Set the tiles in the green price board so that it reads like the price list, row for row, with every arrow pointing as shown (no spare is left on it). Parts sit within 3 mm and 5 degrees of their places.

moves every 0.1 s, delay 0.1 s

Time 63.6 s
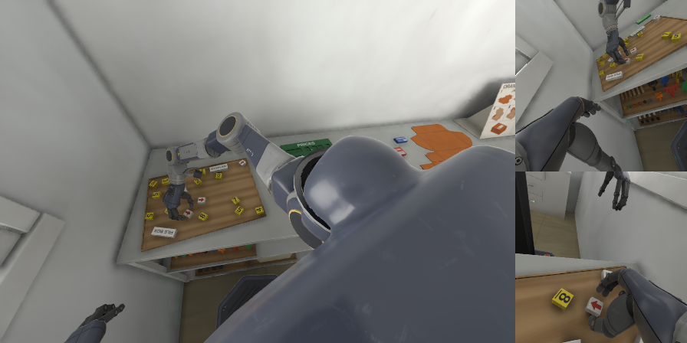C553 R428668327516598491456499410043t515518624i524575625m506575625r490540566l478539559e490577339 L421640235500600500546500411096t515512623i521394624m504394625r487393622l472396602e493625188 E453552

R501512499t500512500i500489500m500488500
R501510499501500500500i500489500
Rt500505499i500498500m500498499
Rt501515496i499494498m500494497r500501498l501500499
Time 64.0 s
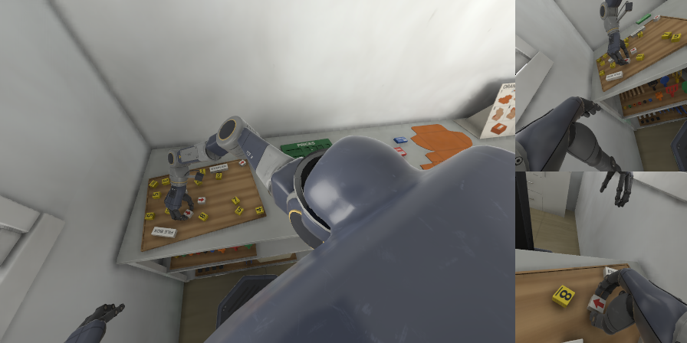C553 R428671327515599492456500410025t516527624i524567625m506566625r490540566l478539559e490579338 L421640235500600500546500411096t515512623i521394624m504394625r487393622l472396602e493625188 E453552

Rt502528490i498488496m500488495r500500497l501500497
R501497500t503533486i498482494m499483493
R501493500m499483493r500500497
R501487499t503532486i498482494m499482493r500500497l500500498
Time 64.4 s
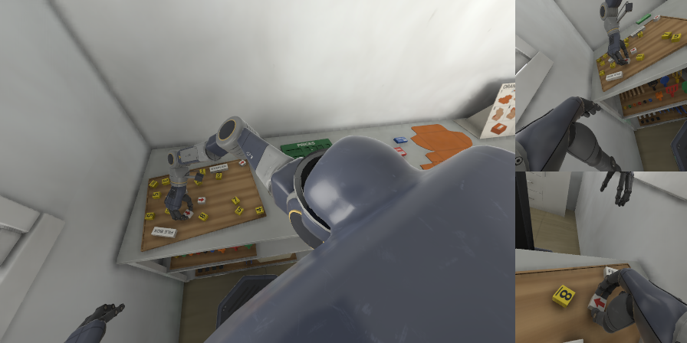C553 R428671327515599493456500410020t516531623i524566625m506566624r490540563l479539557e490579338 L421640235500600500546500411096t515512623i521394624m504394625r487393622l472396602e493625188 E453552

R503482500500502500500t503531487m500483493l500500498
R515482507500510500500t503528488i497484495m499484493r500500497l500501498
R529485515500518500500t503526490i498486496m499486494l501501498
R541489521500525500500t502523492i498488497m499488495r500501497l500501498
